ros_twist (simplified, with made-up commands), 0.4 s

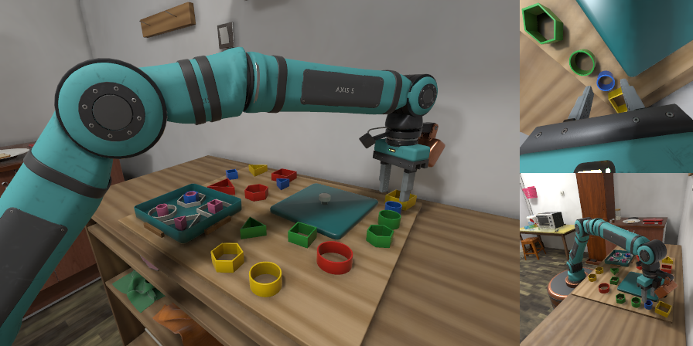R 922 -364 73, 0 0 -100, 40 92 0, 49. Base. Camera 304 -543 340, 65 68 -34, 71 -70 -5

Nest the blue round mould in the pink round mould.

twist: {linear: {x: 0.000, y: 0.001, z: -0.002}, angular: {x: 0.00, y: 0.00, z: 0.00}}
gripper: {position: 0.049}
cmd_vel: {linear: {x: 0.000, y: 0.000}, angular: {z: 0.000}}
